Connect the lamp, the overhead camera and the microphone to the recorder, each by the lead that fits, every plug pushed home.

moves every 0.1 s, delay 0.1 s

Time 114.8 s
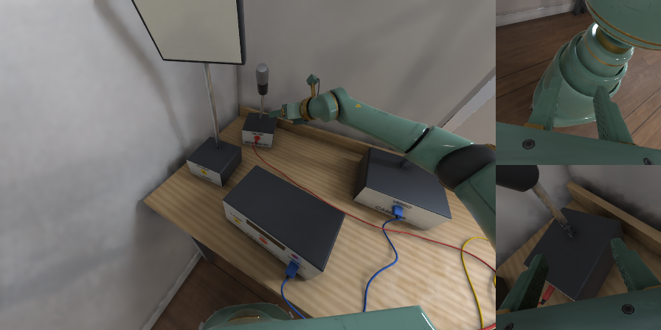C548 R525584393449553568584517551070e599555299 L420612223580559513526485405036e381521173 E495548

R486495512507493493500
R487500511506495495500
R490502510504496496500
R495502505
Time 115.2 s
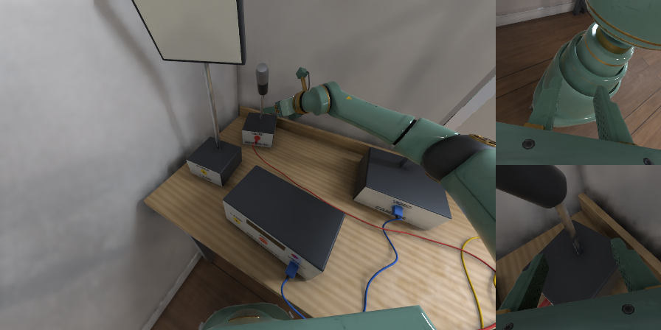C548 R519582398447550568579502561070e593553303 L420612223580559513526485405036e381521173 E495548

hold
hold
R500500500
hold
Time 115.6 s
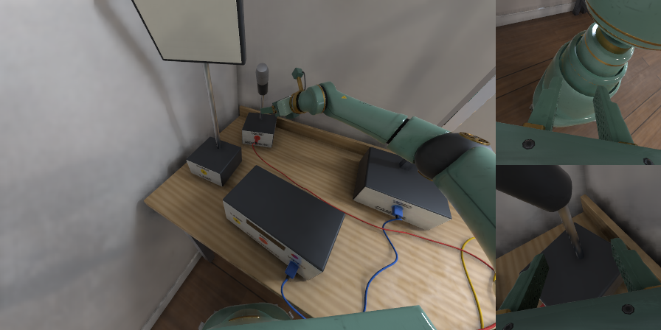C548 R518582399446550568578500562070e591553304 L420612223580559513526485405036e381521173 E495548

R499501501
R492507509
R484514518
R480518522
